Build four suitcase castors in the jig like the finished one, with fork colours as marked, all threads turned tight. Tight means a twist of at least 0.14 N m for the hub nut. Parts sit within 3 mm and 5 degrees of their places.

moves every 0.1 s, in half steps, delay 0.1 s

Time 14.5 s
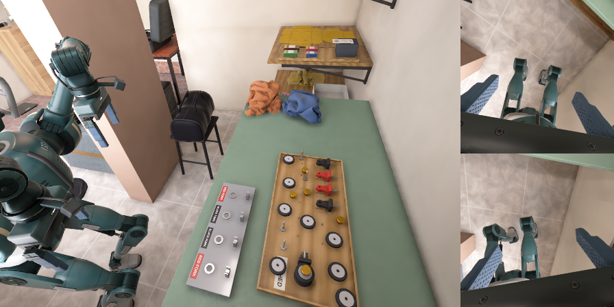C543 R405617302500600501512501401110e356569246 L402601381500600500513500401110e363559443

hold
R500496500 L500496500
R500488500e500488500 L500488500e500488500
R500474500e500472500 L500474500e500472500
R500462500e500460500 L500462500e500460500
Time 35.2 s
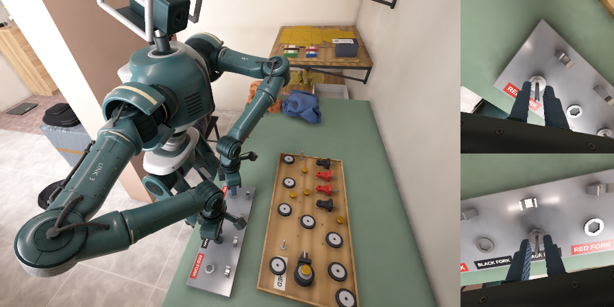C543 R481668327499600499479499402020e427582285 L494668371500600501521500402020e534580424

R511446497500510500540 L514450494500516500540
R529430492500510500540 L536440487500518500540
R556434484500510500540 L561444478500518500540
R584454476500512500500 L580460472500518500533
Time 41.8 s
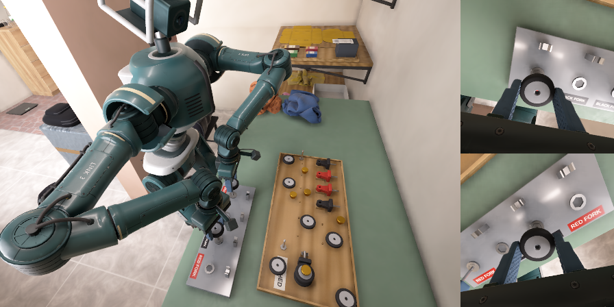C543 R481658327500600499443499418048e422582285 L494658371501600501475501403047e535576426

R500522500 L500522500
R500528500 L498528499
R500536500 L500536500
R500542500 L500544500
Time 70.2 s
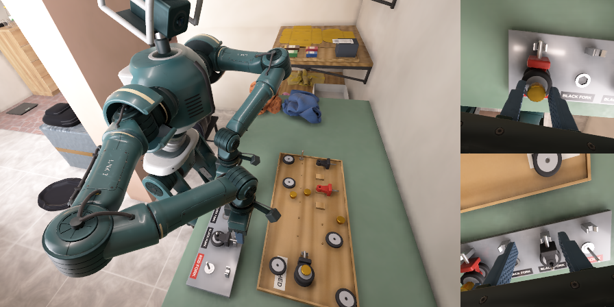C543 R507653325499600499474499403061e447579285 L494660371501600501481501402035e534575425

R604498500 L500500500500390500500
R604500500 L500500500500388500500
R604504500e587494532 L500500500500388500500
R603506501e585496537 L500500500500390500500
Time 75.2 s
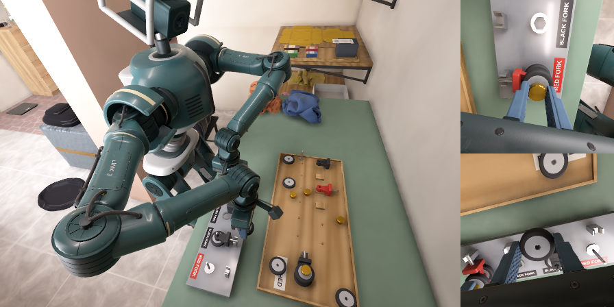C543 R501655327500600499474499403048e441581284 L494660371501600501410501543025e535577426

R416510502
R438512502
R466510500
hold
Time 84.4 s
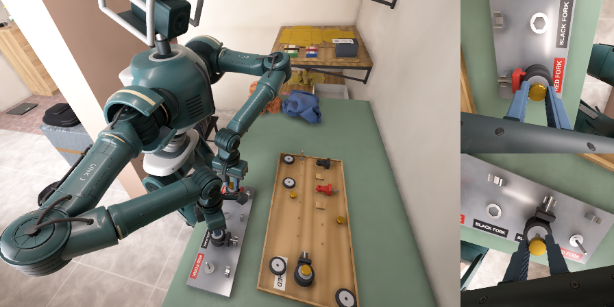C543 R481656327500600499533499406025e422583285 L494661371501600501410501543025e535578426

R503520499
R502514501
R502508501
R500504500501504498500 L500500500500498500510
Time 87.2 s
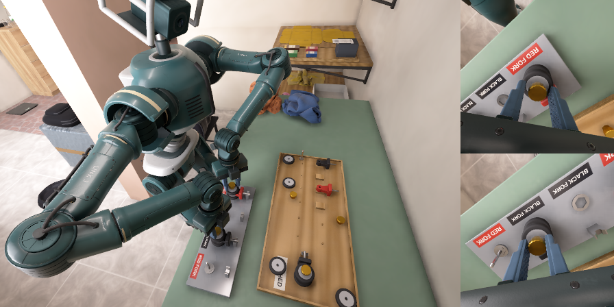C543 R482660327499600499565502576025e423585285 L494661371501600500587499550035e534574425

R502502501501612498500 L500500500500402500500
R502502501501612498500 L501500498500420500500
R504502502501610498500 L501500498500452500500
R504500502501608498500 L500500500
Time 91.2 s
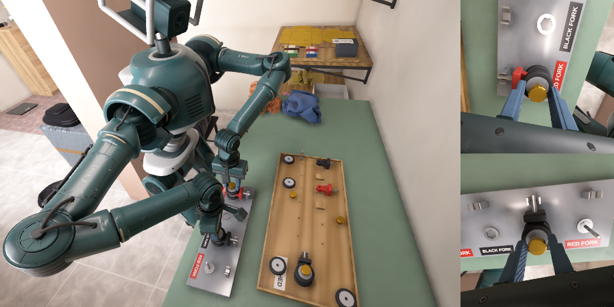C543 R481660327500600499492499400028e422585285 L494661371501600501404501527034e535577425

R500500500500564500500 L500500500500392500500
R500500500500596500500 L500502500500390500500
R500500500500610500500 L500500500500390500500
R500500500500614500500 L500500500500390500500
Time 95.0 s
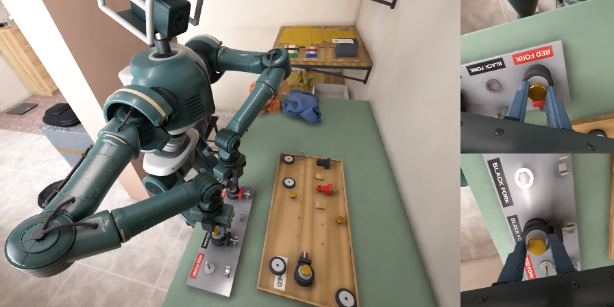C543 R481661327500600499599500485035e422585285 L494661371501600500573499568024e534575425

R500500500500388500500 L500500500500610500500
R500500500501386498500 L502500501500610500500
R500500500501386498500 L502500501500610500500
R500500500500388500500 L502500501498612499500
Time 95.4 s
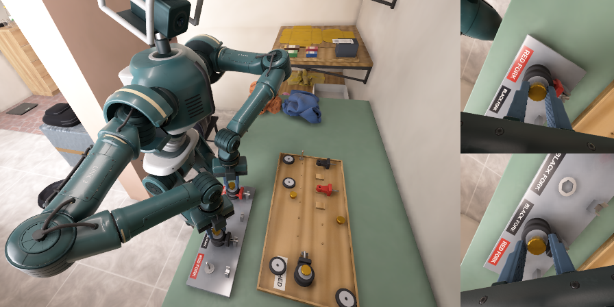C543 R481661327500600500579500561035e422586285 L493661371501600501600499496024e534576425

R500500500500388500500 L502500501498612499500
R500500500500386500500 L502500501500610500500e497498496
R500500500500386500500 L501500498501610498500
R500500500500388500500 L501500498499610497500
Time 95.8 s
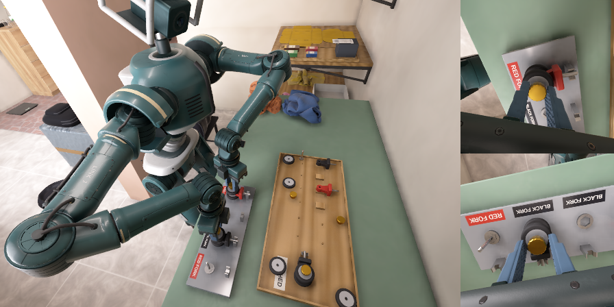C543 R481661327500600500511500599035e422585286 L493661371500600501567500426024e535576425

R500500500500388500500 L503500499498612499500
R500500500500386500500 L503500499497612501500
R500500500500386500500 L501500498500610500500
R500500500500388500500 L501500498498610499500
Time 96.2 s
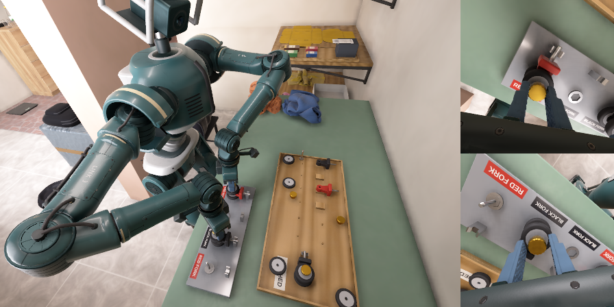C543 R481661327500600499436501576035e422585286 L494661371501600501495501400024e535577425

R500500500502388501500 L501500498498612499500
R500500500502386501500 L501502498497612501500
R503500499500386500500 L501502498500610500500
R501500498500388500500 L501502498500610500500
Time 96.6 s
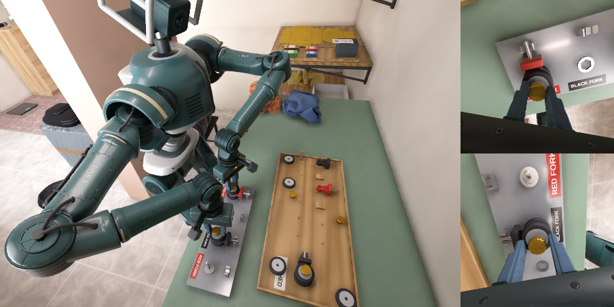C543 R481661327500600500400500506035e422586286 L494661371501600501425501434024e535577426

R500500500500386500500 L499502497498612499500
R500500500500386500500 L499502497497608501500
R500500500500386500500 L499502497499598502500
R500500500502390501500 L498502499500578500510
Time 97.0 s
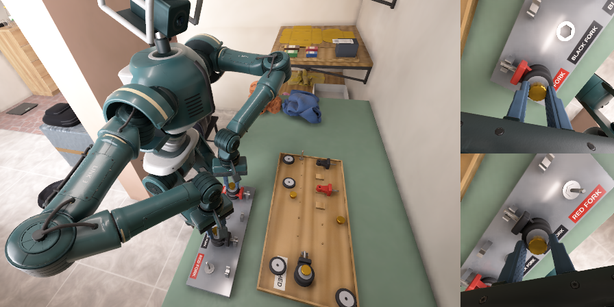C543 R481660327500600499434499425035e422586286 L494661371501600501401501515024e535578426

R500500500502402501500 L498502499498534499500
R501500498500422500478 L500500500500486500500e498494499
R500500500500466500500 L500500500500438500500
R500500500500516500500 L500500500500406500500
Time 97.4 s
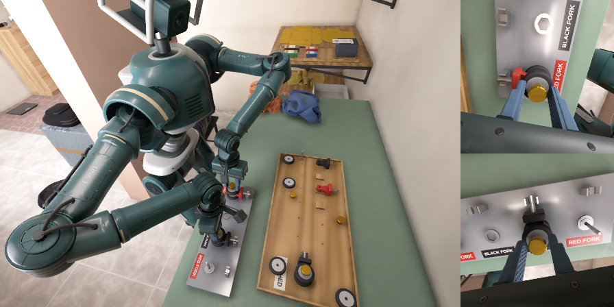C543 R481661327500600499491499400026e421587286 L494661371501600501404501528034e535577425

R500500500500564500500 L500498500500392500500
R500500500500596500500 L500500500500390500500
R500500500500610500500e504490497 L500500500500388500500
R499500502500614500500 L500500500500388500500
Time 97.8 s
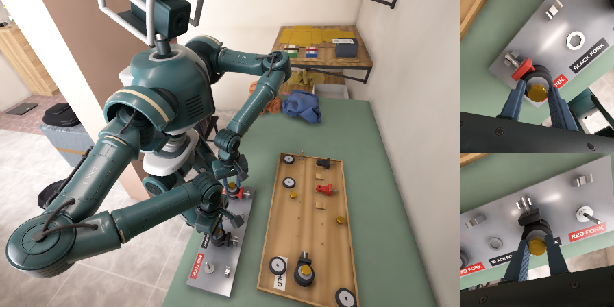C543 R481661327500600499454499411025e421587286 L494661371501600501407501463034e535577425

R499500502500614500500 L500500500500390500500
R499500502500614500500 L500502500500390500500
R500500500500612500500 L500500500500390500500
R502500501500612500500 L500498500500390500500
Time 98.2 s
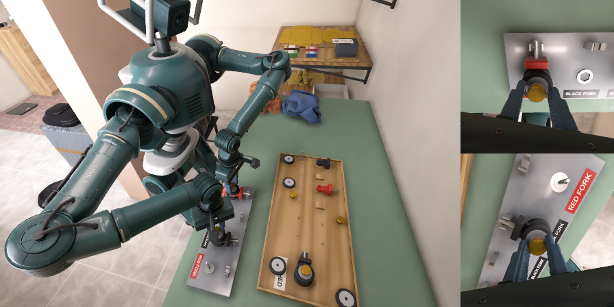C543 R481661327500600499404500472025e422586286 L494661371501600501461501408034e535577425

R502500501500612500500 L499500502501390498500
R502500501501614498500 L500500500501388498500
R500500500501614498500 L500500500500388500500
R502500501500614500500e501494498 L500500500500390500500e500500504
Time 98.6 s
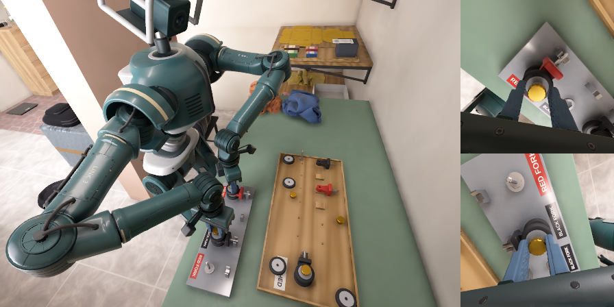C543 R481661327499600499414500550025e422586286 L494661371501600501539500408034e535577425

R502500501500614500500 L500500500500390500500e498492499
R502500501498612499500e504498497 L500500500500390500500
R500500500498612499500 L500500500500390500500
R500500500500614500500 L500498500500390500500
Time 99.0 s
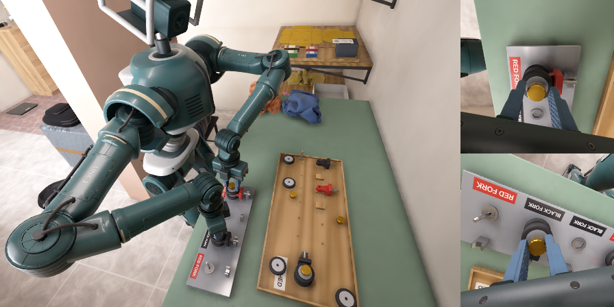C543 R481661327500600500477500597025e422586285 L494661371501600501593499463034e534575425

R500500500500614500500 L500500500500388500500
R500500500500614500500 L500500500500388500500
R500500500500614500500 L500500500500390500500
R500500500500614500500 L500500500501392498500
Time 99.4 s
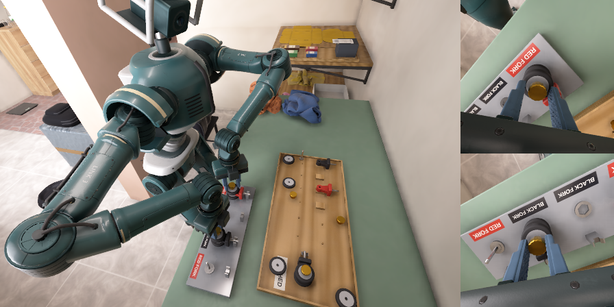C543 R481661327500600500562500578025e422586285 L494661371501600500587499549034e534575425

R500500500500612500500 L500500500501402498500
R500500500500612500500 L500500500500420500500
R500500500500614500500 L500500500500452500500
R500500500500612500500
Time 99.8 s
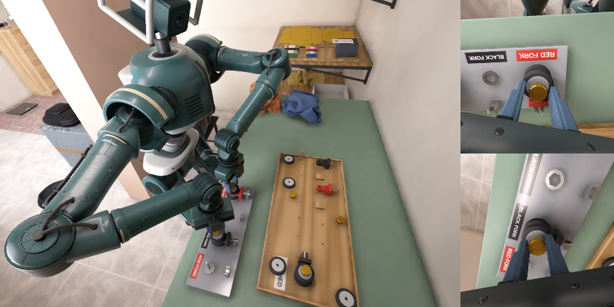C543 R481661327500600500598500519025e422586286 L494661371501600500545499589034e534575425

R500500500500600500500
R500500500500582500500 L500500500500500500500
R500500500500548500500
R500500500500518500500
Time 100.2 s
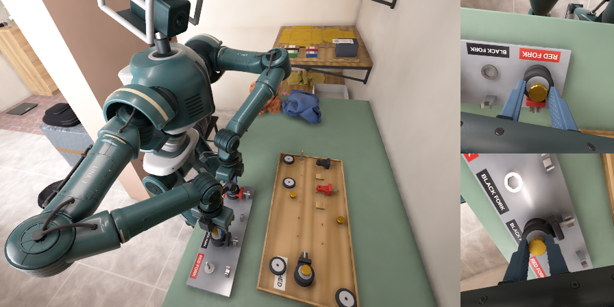C543 R481661327500600500584500446025e421586286 L494661371502600501538499593034e534575424

hold
hold
R500500500500484500510 L500500500500516500478
R500500500500464500500 L500500500500536500500
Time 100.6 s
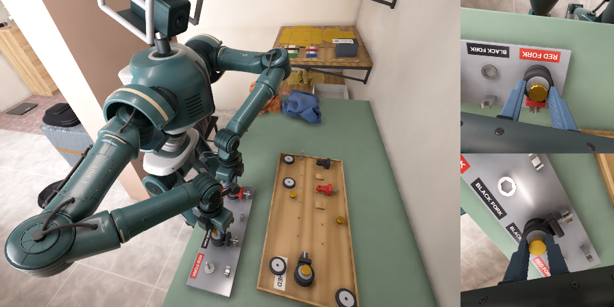C543 R481661327500600500583500444025e421586286 L494661371502600501539499592034e534575424

R500500500500432500500 L500500500500564500500
R502500501500404500500 L500500500499588502500
R500500500500390500500 L500500500499602502500
R500500500500388500500 L500500500500604500500
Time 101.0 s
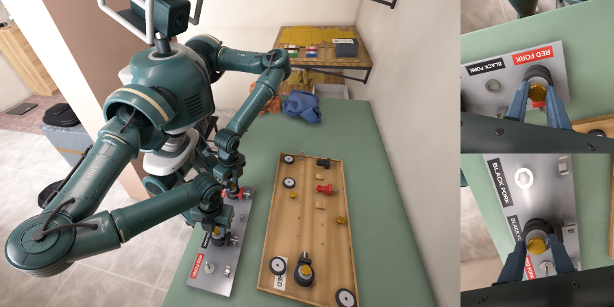C543 R481661327500600499599500485035e422586286 L494661371501600500572499569025e534575425

R500500500500388500500 L500500500500606500500
R500500500500386500500 L500500500500606500500
R500500500500386500500 L502500501500604500500
R500500500500388500500 L502500501500604500500
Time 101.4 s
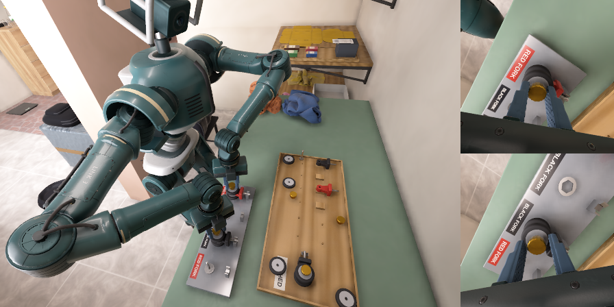C543 R481661327500600499580500561035e422586286 L493661371501600501600499501025e535576425

R500500500500388500500 L503500499500604500500
R500500500502386501500 L501500498498604499500
R500500500502386501500 L501500498498604499500e500496500
R500500500500388500500 L501500498498606499500
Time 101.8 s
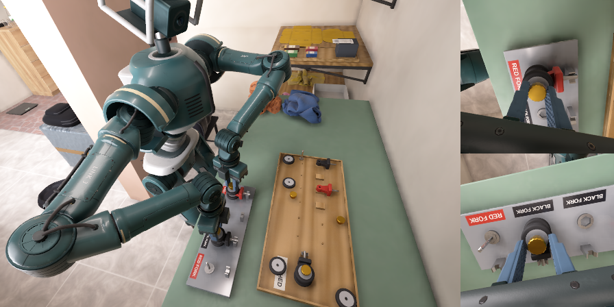C543 R481661327500600499511501599035e422586286 L493661371501600501574500433025e535577425

R500500500501388498500 L501500498498606499500
R500500500500386500500 L501500498498604499500
R500500500500386500500 L501500498498604499500
R500500500500388500500 L501500498500604500500
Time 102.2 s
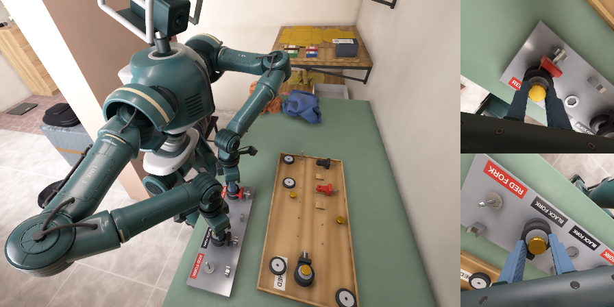C543 R481661327500600499428500570035e422586286 L493661371501600501500501400025e535577425

R500500500502388501500 L501500498500606500500
R500500500502388501500 L501500498497606501500
R500500500500388500500 L501500498497604501500
R500500500500386500500 L501500498499604502500
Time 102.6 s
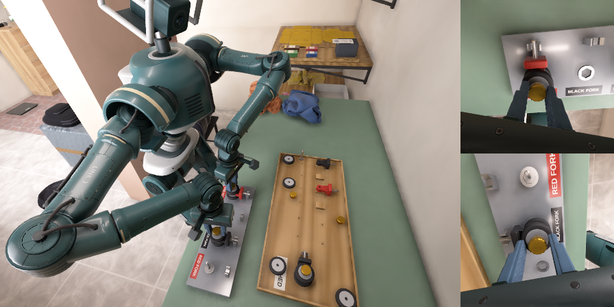C543 R481661327500600500400500507035e422586286 L494661371501600501438502421025e535577425

R501500498500386500500 L499500497500606500500
R501500498500388500500 L498500499498604499500
R500500500500388500500 L497500501500596500500
R499500502500388500500e500502500 L499502502500582500500e498494499
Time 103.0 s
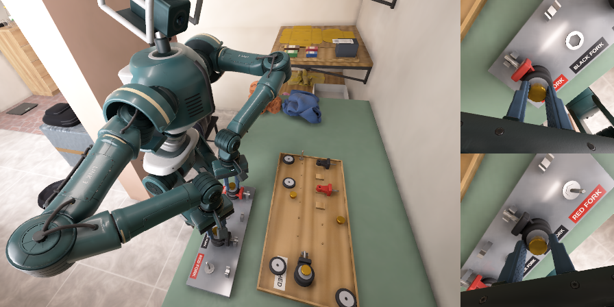C543 R482661327500600499426500433035e421586286 L494661371501600500402501483025e535577425

R500500500502400501500e502494496 L500502500500552500500
R500500500502422501477
R501500498500468500500
R500502500500516500500
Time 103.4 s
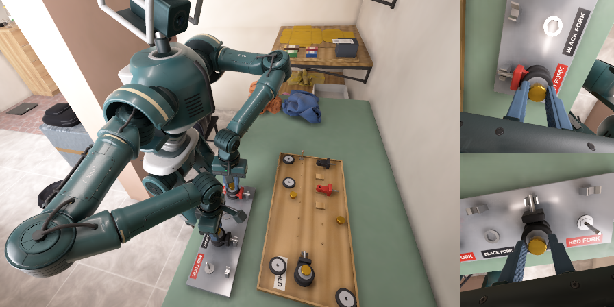C543 R481661327500600500491500400026e422586286 L494661371501600500402501521024e535577425

R500500500500564500500
R500500500500596500500
R500502500500610500500
R500502500500612500500
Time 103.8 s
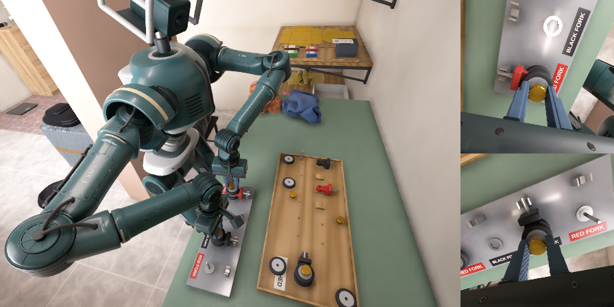C543 R481661327500600500453500412025e422586286 L494661371501600500402501521024e535577425

R500502500500612500500
R500502500500612500500
R500502500500614500500
R500502500500614500500
